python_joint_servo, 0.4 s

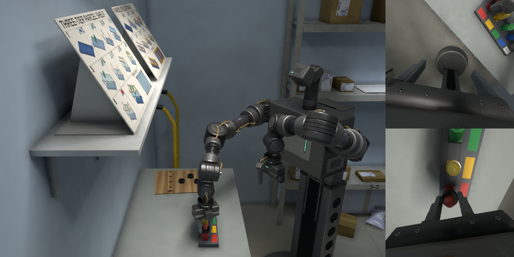R joints 86 -7 -111 52 -71 9 73, 599 -21 77, 1 0 -100, -98 21 0, 37. L joints 120 18 -102 134 -68 18 -153, 369 118 286, 0 0 -100, 0 -100 0, 110. Torso joints 738. Base. Camera 1267 1041 1060, -46 -80 -37, -87 50 -1
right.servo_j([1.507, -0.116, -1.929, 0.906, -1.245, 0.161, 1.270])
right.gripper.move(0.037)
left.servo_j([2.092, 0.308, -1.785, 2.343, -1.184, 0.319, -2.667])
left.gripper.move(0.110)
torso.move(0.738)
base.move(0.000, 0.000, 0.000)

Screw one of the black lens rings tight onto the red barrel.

right.servo_j([1.503, -0.120, -1.923, 0.891, -1.255, 0.160, 2.209])
right.gripper.move(0.031)
left.servo_j([2.092, 0.307, -1.786, 2.342, -1.184, 0.318, -2.668])
